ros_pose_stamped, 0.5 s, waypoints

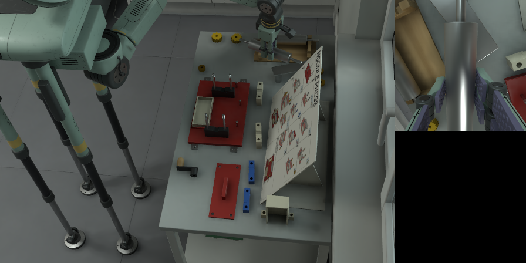R 725 223 113, -3 12 -99, -37 -92 -10, 35. Base. Camera 840 -1179 1560, -17 57 -80, 98 15 -11
pose: {position: {x: 0.7251, y: 0.2228, z: 0.1127}, orientation: {x: -0.980, y: 0.187, z: 0.025, w: 0.057}}
gripper: {position: 0.0348}
base: {forward: 0.0000, left: 0.0000, turn_left: 0.000}

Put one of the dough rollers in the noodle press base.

pose: {position: {x: 0.6579, y: 0.1263, z: 0.1502}, orientation: {x: -0.896, y: 0.441, z: 0.055, w: 0.007}}
gripper: {position: 0.0254}
base: {forward: -0.0002, left: 0.0002, turn_left: 0.000}
